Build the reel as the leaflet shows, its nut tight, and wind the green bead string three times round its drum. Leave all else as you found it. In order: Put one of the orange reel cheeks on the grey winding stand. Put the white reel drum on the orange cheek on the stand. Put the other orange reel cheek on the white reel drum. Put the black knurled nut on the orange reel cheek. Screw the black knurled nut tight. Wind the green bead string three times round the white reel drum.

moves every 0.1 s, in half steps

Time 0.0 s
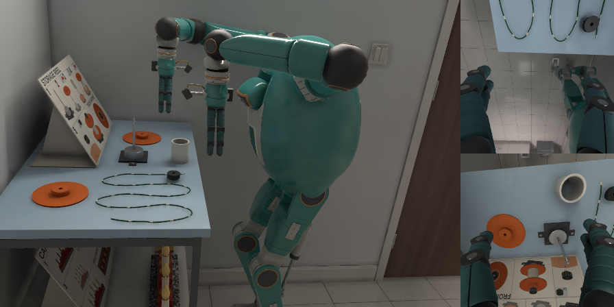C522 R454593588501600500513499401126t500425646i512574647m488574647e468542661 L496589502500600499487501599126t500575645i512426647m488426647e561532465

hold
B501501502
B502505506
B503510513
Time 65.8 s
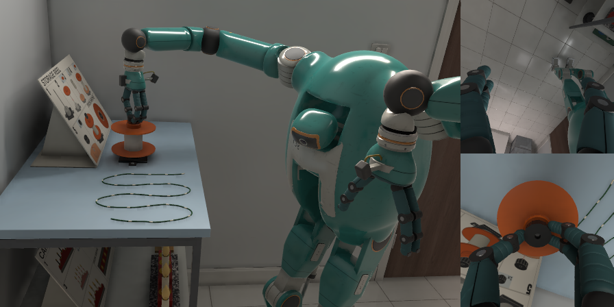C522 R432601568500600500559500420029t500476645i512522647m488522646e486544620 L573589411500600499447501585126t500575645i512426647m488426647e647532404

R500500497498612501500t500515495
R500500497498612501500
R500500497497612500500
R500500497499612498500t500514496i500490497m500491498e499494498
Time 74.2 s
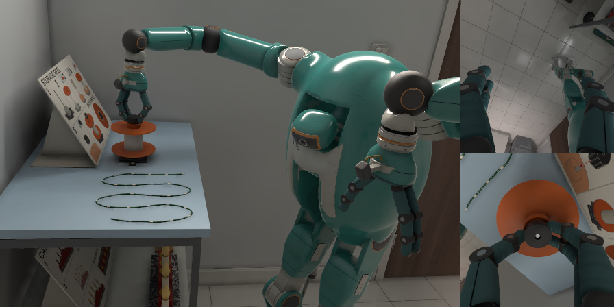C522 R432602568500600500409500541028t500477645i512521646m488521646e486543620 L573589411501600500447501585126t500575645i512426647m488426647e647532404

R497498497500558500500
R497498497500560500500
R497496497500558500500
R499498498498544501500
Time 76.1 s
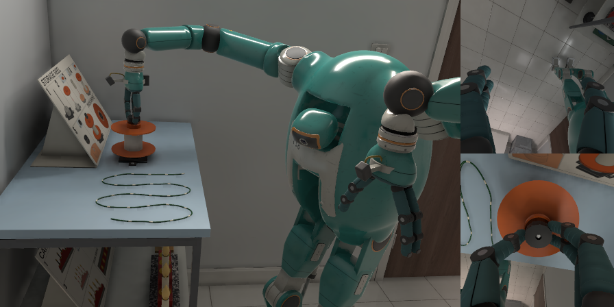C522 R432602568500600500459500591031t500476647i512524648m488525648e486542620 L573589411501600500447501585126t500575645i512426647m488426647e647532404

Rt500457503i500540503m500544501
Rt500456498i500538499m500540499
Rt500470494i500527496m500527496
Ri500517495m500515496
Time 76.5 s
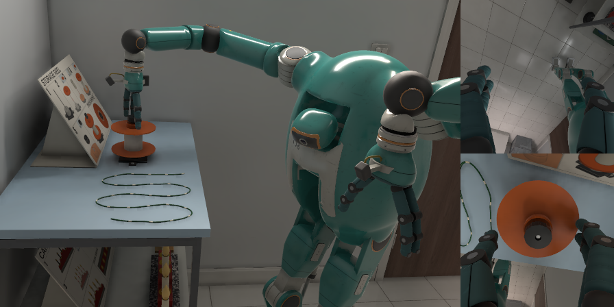C522 R432602568500600500459500591116t500432648i512564650m488566649e486542620 L573589411501600500447501585126t500575645i512426647m488426647e647532404

hold
hold
Rt500498500
Rt500499500i500499500m500499500
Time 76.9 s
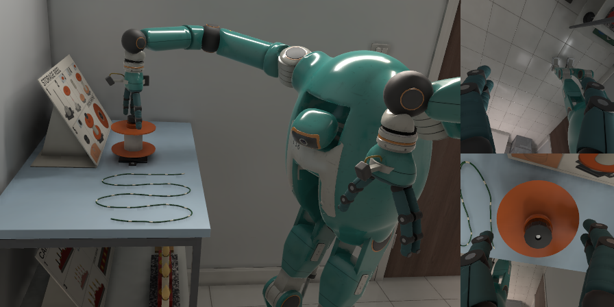C522 R432602568500600500459500591126t500425646i512573646m488574647e486542620 L573589411501600500447501585126t500575645i512426647m488426647e647532404

R500486500498490501500t500512500i500490500m500491500
R500472500498472501500t500512500i500487500m500488500
R506462500500460500500t500510499i500489500m500489500
R510460502500456500500t500507499i500489500m500489500
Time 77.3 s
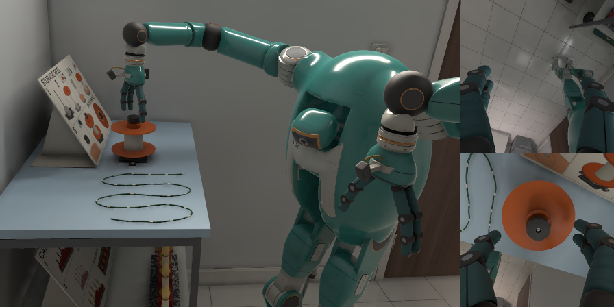C522 R433596568500600499441500581105t500438646i512559647m488560647e487541620 L573589411501600500447501585126t500575645i512426647m488426647e647532404

R524462503501452502500t500506500i500488500m500489500
R542470506501448502500t500506500i500488500m500489500
R556486507500442500500t500506500i500488498m500489500
R561500506502438499500t500507500i500488492m500489495
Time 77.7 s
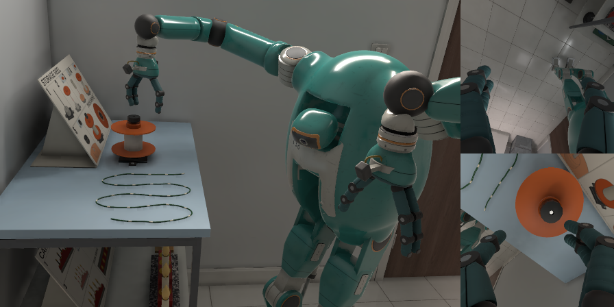C522 R442591569499600500413499550083t500446646i512544645m488547647e491537625 L573589411501600500447501585126t500575645i512426647m488426647e647532404

R559512494502434499500t500508500i500488487m500489491
R554518480502430499500t500509499i500489487m500487485
R545522469500424500500t500509495i500490491m500489488
R535526458500420500500t500509491i500490496m500490493e491506489
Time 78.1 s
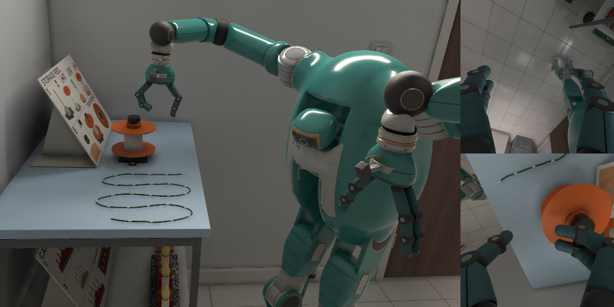C522 R452594566499600500400499506059t500455644i512530632m488531633e493537629 L573589411501600500447501585126t500575645i512426647m488426647e647532404

R527528452502418499500t500510488i500491499m500490498e480510477
R521526448502418499500t500512489i500489500m500487500
R518532447502418499500t500510493i500495500m500495500
R518532447500418500500t500507497i500495500m500495500
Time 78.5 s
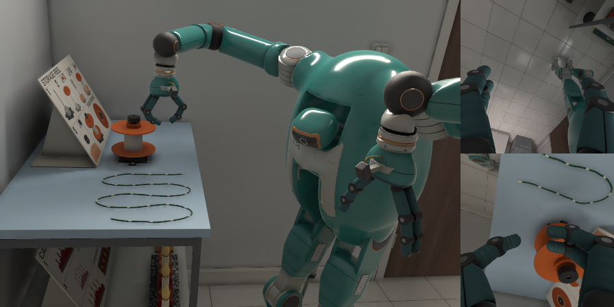C522 R457601555499600500415500447033t500470631i512519631m488520631e488540623 L573589411501600500447501585126t500575645i512426647m488426647e647532404

R517536453500420500500t500505499m500497500
R517542459500422500500t500505500
R517548464500426500500t500508500
R516552470500432500500
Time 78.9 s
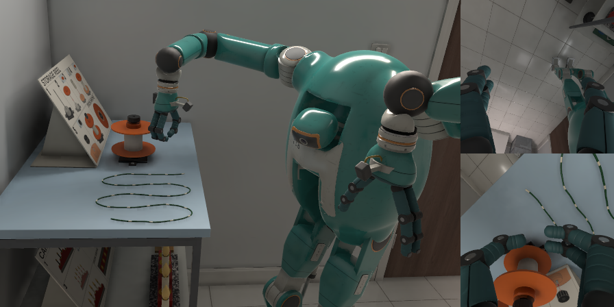C522 R461611545499600500464500407022t500478630i512517631m488517631e484546617 L573589411501600500447501585126t500575645i512426647m488426647e647532404

R516556478500438500500t500505500
R514558485500442500500t500500499i500498499m500498499e492522488
R511552491500446500500t500502498i500496499m500496499
R508542491500450500500t500501499i500499499m500499499
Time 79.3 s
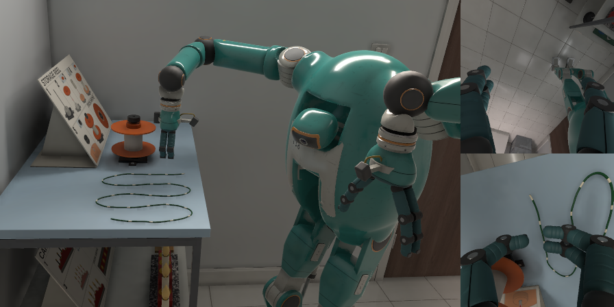C522 R464622542500600500506500400017t500481629i512515630m488515630e482552614 L573589411501600500447501585126t500575645i512426647m488426647e647532404

R508532493500454500500t500502500i500501500m500501500
R505526496500458500500t500501501
R503516497500470500500
hold
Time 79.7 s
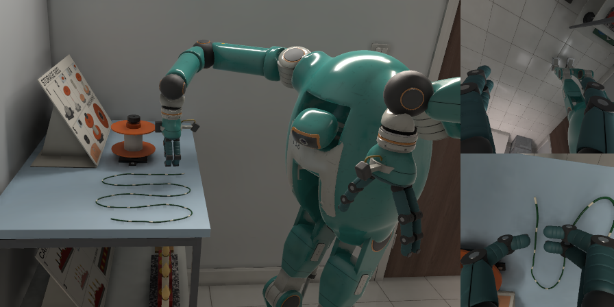C522 R465627541500600500532500405017t500482629i512516630m488516630e482555613 L573589411501600500447501585126t500575645i512426647m488426647e647532404

hold
hold
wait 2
R501504502
R501506502
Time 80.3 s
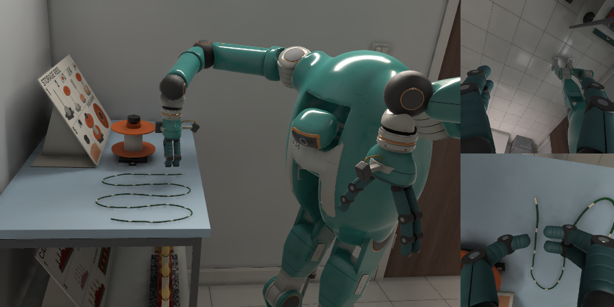C522 R465628541500600500532500405017t500482630i512516630m488516630e482555613 L573589411501600500447501585126t500575645i512426647m488426647e647532404

hold
hold
hold
R497516500500504500500
R497530500500510500500
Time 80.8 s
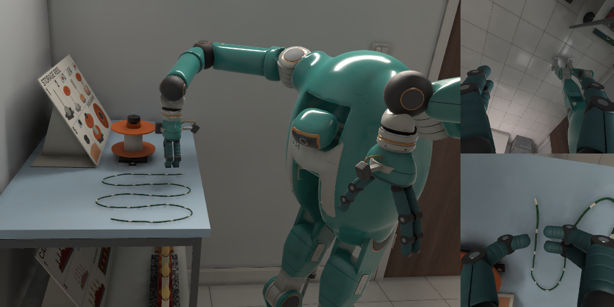C522 R465629541500600500531500405017t500482630i512516630m488516630e482556613 L573589411501600500447501585126t500575645i512426647m488426647e647532404

R497536500500514500500
R497532497501516502500
R499526498500516500500
R500518500500514500500
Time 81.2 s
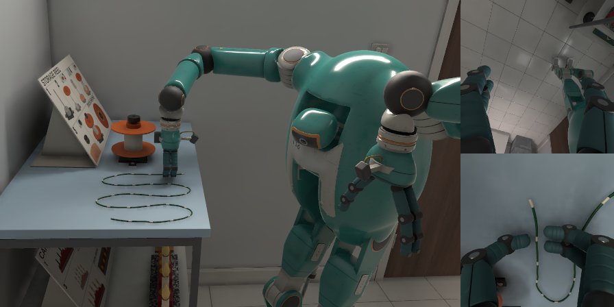C522 R465636541500600500520500402017t500482630i512516630m488516630e481560611 L573589411501600500447501585126t500575645i512426647m488426647e647532404

R500508500500508500500
hold
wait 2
R500504500
R500508500
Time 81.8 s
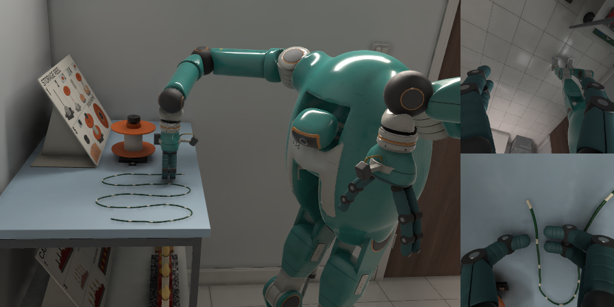C522 R465637541500600500516500401017t500482630i512516630m488516630e481560611 L573589411501600500447501585126t500575645i512426647m488426647e647532404

R500510500
R501512502i500501501
Rm500501501
R501510502t500504501i500497501m500497501
Ri500496501m500496501
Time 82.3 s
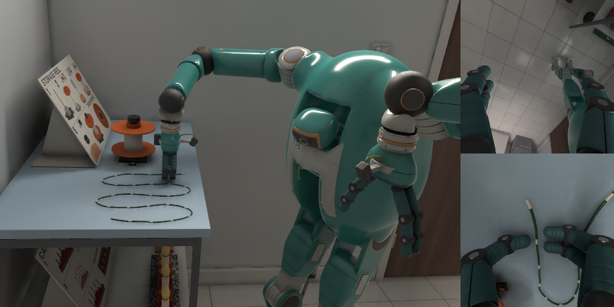C522 R465637541499600500516500401015t500483629i512515630m488515630e481560611 L573589411501600500447501585126t500575645i512426647m488426647e647532404

R500508503t500504501m500496501
Rt500503501i500496501m500496501
Rt500503501i500496501m500496501
Rt500503501i500496501m500496501
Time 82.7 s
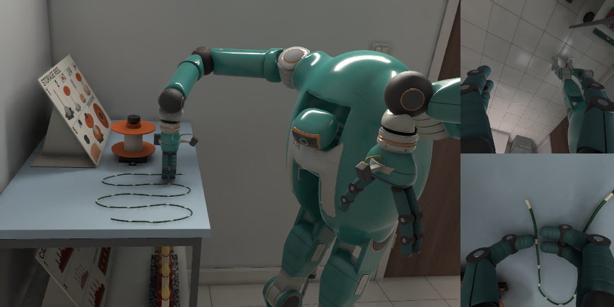C522 R465637541500600500516500401006t500488629i512511630m488511630e481560611 L573589411501600500447501585126t500575645i512426647m488426647e647532404

Rt500503501i500496501m500495501
Rt500503500i500496500m500495500
Rt500504500i500496500
Ri500496500m500496500
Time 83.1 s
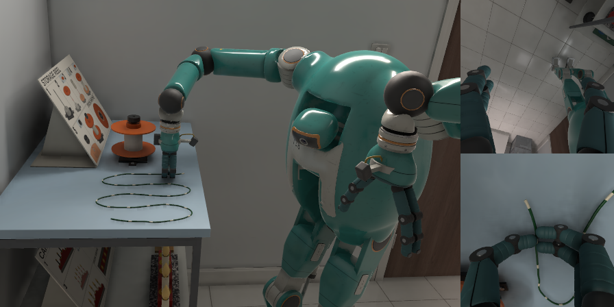C522 R464637541499600500516500401000t500491629i512507630m488506630e481560611 L573589411501600500447501585126t500575645i512426647m488426647e647532404

R501510502t500504501i500496501m500496501
Ri500496501m500495501
Rt500499500i500495500
R501510504t500503498i500497498m500497498
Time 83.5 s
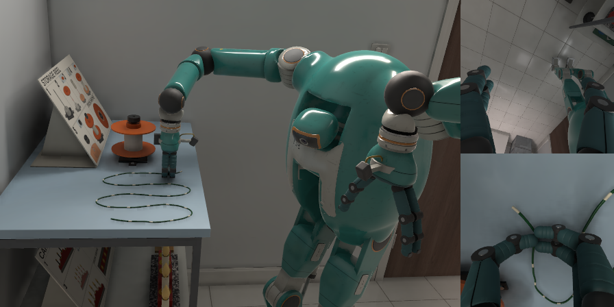C522 R464637540499600500516500401000t500492630i512504631m488504631e481560611 L573589411501600500447501585126t500575645i512426647m488426647e647532404

R501510504t500510493i500493495m500492494
Rt500516489i500489492m500489492
Rt500516489i500488492m500488492
R501508502
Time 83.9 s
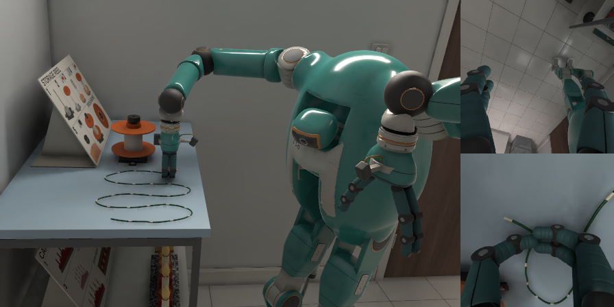C522 R464637541499600500516500401000t500493629i512503630m488503630e481560611 L573589411501600500447501585126t500575645i512426647m488426647e647532404

hold
hold
R500488500 L500492500498500501500
R501478502500502500500
R501458502
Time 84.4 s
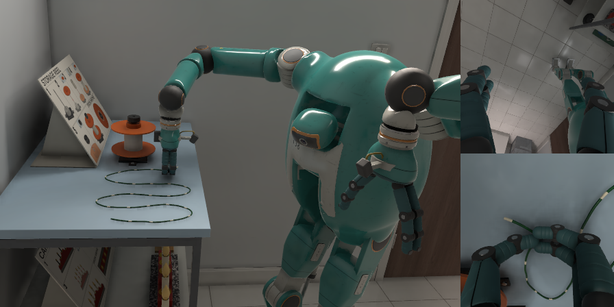C522 R465634541500600500515500401000t500494629i512503630m488503630e481559612 L573588411500600499447501585126t500575645i512426647m488426647e647531405

R502440506
R504422523t500515488m500487491
R509420540500502497500
R511430552
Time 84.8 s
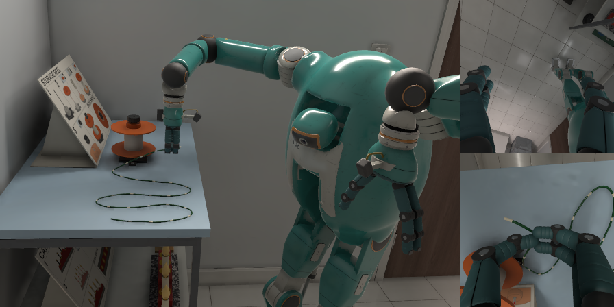C522 R466618547500600500514500401000t500494629i512503630m488503630e484551617 L573588411500600499447501585126t500575645i512426647m488426647e647531405

R512444556
R511458552
R507470539502502499500 L500500500
R504486520
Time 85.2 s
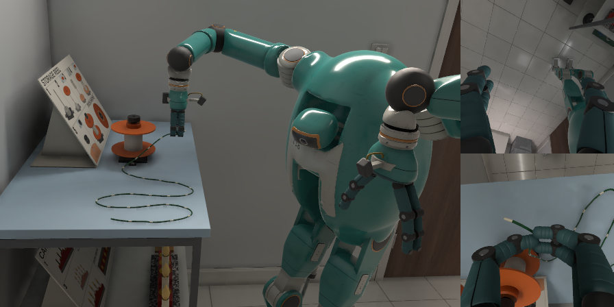C522 R468609557500600500514500401000t500494629i512503630m488503630e491542627 L573588411500600499447501585126t500575645i512426647m488426647e647531405

R501496507
hold
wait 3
R499502498
hold
